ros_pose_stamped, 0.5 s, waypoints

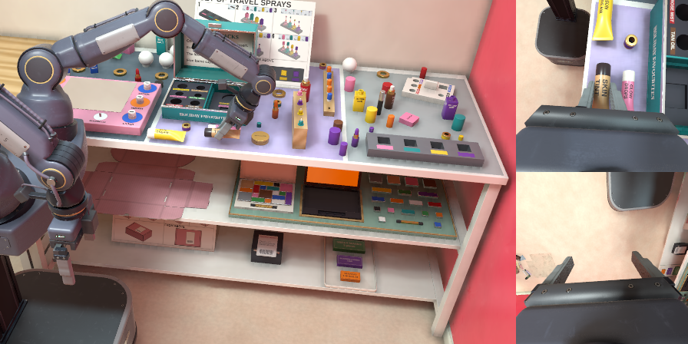R 311 -310 927, 0 0 -100, 0 100 0, 110. L 503 337 817, -54 0 -84, 0 100 0, 27. Base. Camera 693 -1064 1749, -4 79 -61, 100 8 5
right_pose: {position: {x: 0.3113, y: -0.3098, z: 0.9269}, orientation: {x: 0.000, y: -1.000, z: 0.000, w: 0.001}}
right_gripper: {position: 0.1100}
left_pose: {position: {x: 0.5027, y: 0.3370, z: 0.8175}, orientation: {x: 0.002, y: -0.959, z: 0.000, w: 0.284}}
left_gripper: {position: 0.0270}
base: {forward: 0.0000, left: 0.0000, turn_left: 0.000}

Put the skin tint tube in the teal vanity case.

right_pose: {position: {x: 0.3105, y: -0.3095, z: 0.9273}, orientation: {x: 0.000, y: -1.000, z: 0.000, w: 0.001}}
left_pose: {position: {x: 0.4681, y: 0.4215, z: 0.8965}, orientation: {x: 0.138, y: -0.990, z: 0.004, w: 0.019}}
left_gripper: {position: 0.0243}
base: {forward: 0.0001, left: 0.0000, turn_left: 0.000}
